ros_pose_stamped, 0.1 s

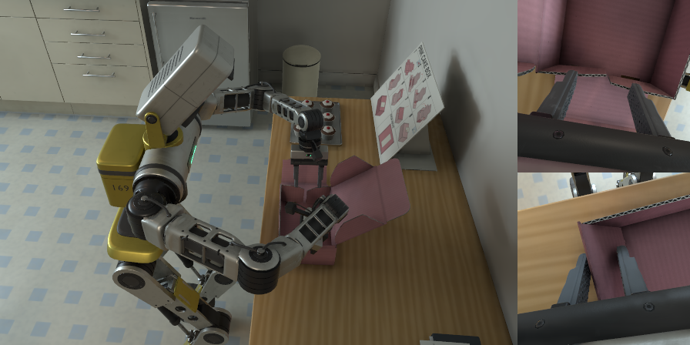R 391 -100 61, -44 10 -89, 1 99 10, 31. L 426 135 85, 2 -27 -96, -100 -2 -2, 61. Base. Camera 377 -956 1140, -7 73 -68, 100 9 -1
right_pose: {position: {x: 0.3911, y: -0.1005, z: 0.0613}, orientation: {x: 0.005, y: -0.972, z: -0.052, w: 0.227}}
right_gripper: {position: 0.0314}
left_pose: {position: {x: 0.4263, y: 0.1355, z: 0.0846}, orientation: {x: 0.708, y: -0.693, z: 0.103, w: 0.090}}
left_gripper: {position: 0.0606}
base: {forward: 0.0000, left: 0.0000, turn_left: 0.000}

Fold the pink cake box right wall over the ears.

right_pose: {position: {x: 0.3898, y: -0.1056, z: 0.0480}, orientation: {x: 0.016, y: -0.969, z: -0.004, w: 0.246}}
right_gripper: {position: 0.0221}
left_pose: {position: {x: 0.4253, y: 0.1359, z: 0.0729}, orientation: {x: 0.708, y: -0.694, z: 0.093, w: 0.092}}
left_gripper: {position: 0.0622}
base: {forward: 0.0000, left: 0.0001, turn_left: 0.000}
